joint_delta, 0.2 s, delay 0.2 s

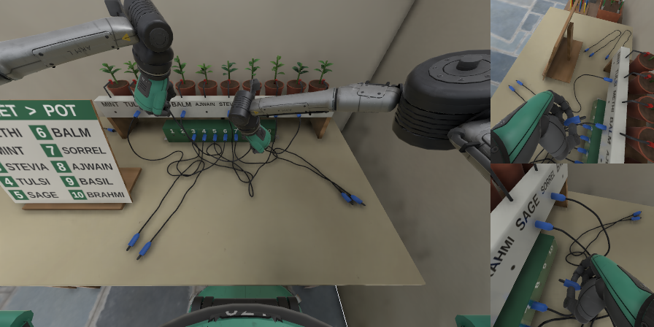R joints 102 13 -112 80 -106 78 1, 589 -21 69, 47 35 -81, -8 -90 -44, 2, tips 18 34 106, 18 56 108, 7 45 63, -10 43 56, -22 42 51. L joints 105 45 -89 99 -107 104 12, 569 221 232, 65 -10 -75, 49 -70 51, 2, tips 17 -34 106, 19 -57 108, 7 -45 63, -10 -43 56, -22 -42 51. Torso joints 243. Base. Head 0 43. Camera 136 0 491, 64 0 -77, 0 -100 0

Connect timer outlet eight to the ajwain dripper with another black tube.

R457452480446465456475498t502522486i505479485m500500500r500500500l501500500 L500501494514490497479498t501490495i502511494m500500500r500500500l500500500 B500500500
